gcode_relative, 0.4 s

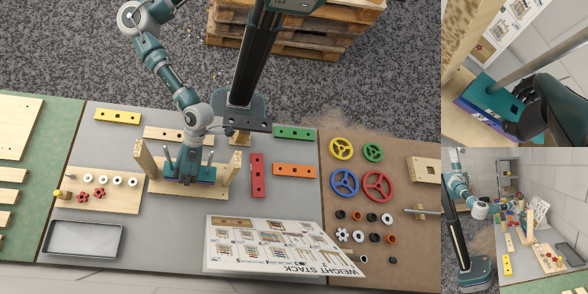R 591 -239 130, 4 -14 -99, 100 2 4, 42, tips 15 18 124, 22 76 126, 5 76 126, -12 76 122, -28 72 109. Base. Camera 791 -202 933, -35 7 -93, -8 99 10

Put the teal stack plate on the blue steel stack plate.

G91 G1 X0.8 Y-0.7 Z-19.5 A0.0 B0.0 C0.0 S27.3
